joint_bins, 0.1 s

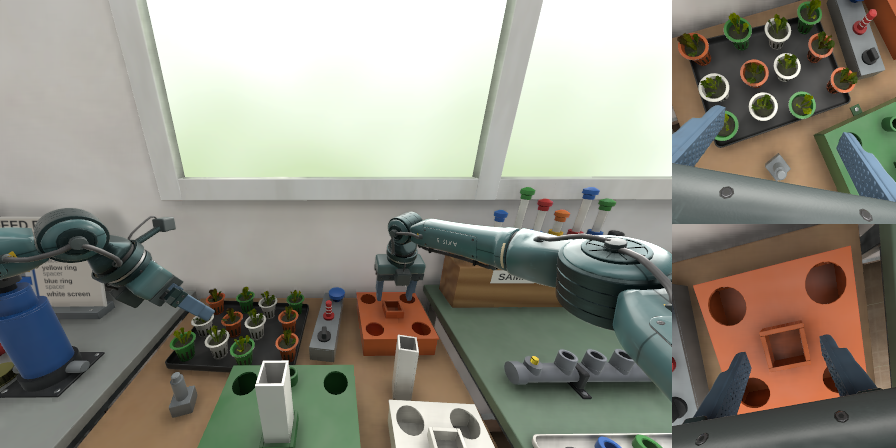R joints 100 18 -109 55 -79 74 35, 641 -155 112, 18 0 -98, 1 -100 0, 68. L joints 120 70 -111 109 -81 61 4, 499 284 205, 43 -30 -85, -56 -83 0, 110. Torso joints 263. Base. Head 0 20. Camera 122 0 502, 94 0 -34, 0 -100 0

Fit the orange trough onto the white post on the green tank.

126 128 127 129 127 125 129 158 128 128 128 128 128 128 128 255 128 128 128 128 128 128
